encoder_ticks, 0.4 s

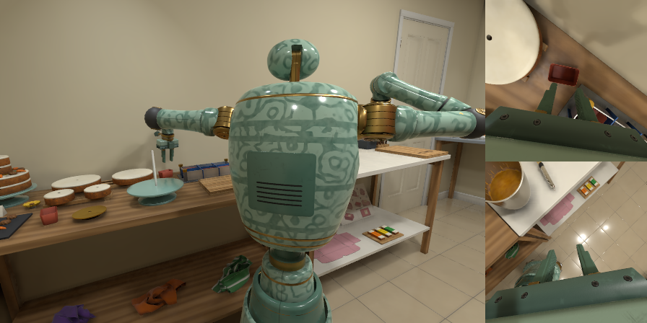R joints 84 68 -43 135 138 -135 96, 409 -293 1110, 40 2 -91, 25 -96 9, 40. L joints 67 99 -68 74 115 -89 71, 323 738 957, 7 18 -98, 93 -38 -1, 35. Torso joints 296. Base. Camera -697 -114 1222, 91 35 -22, 35 -93 -3
3002,2822,1562,3585,3621,515,3140,40,2809,3178,1277,2890,3361,1037,2853,35,296,0,0,2048

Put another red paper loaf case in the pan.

3004,2821,1561,3585,3622,513,3141,40,2798,3162,1235,2852,3341,1108,2819,35,296,0,0,2048
